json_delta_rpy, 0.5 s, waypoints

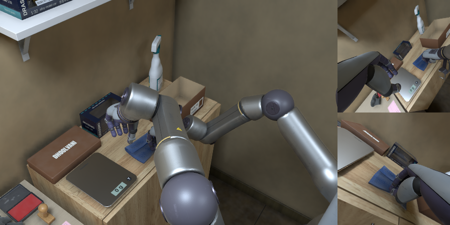R 624 126 26, 15 8 -99, 90 41 17, 0, tips 17 53 132, 23 61 137, 5 61 137, -12 59 134. L 472 293 307, 1 0 -100, -99 -11 -1, 27, tips 17 -30 137, 24 -73 138, 5 -74 138, -14 -73 134. Camera -213 522 1007, 67 -36 -65, -45 -89 3

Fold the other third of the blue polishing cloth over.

{"right": {"position": {"x": 2.1, "y": -0.2, "z": 25.3}, "rotation": {"roll": -2.2, "pitch": 4.2, "yaw": -0.1}, "thumb": {"thumb_x": 4.0, "thumb_y": 23.1, "thumb_z": -12.9}, "index": {"index_x": -2.0, "index_y": -20.1, "index_z": -9.0}, "middle": {"middle_x": 0.0, "middle_y": -11.7, "middle_z": -4.9}, "ring": {"ring_x": 0.1, "ring_y": -1.6, "ring_z": -0.1}}, "left": {"position": {"x": -0.1, "y": 0.0, "z": -0.4}, "grip": 0.26, "thumb": {"thumb_x": -0.1, "thumb_y": 0.0, "thumb_z": 0.0}, "index": {"index_x": 0.1, "index_y": 0.0, "index_z": 0.0}, "middle": {"middle_x": 0.0, "middle_y": -0.1, "middle_z": 0.0}, "ring": {"ring_x": 0.1, "ring_y": -0.1, "ring_z": 0.0}}}
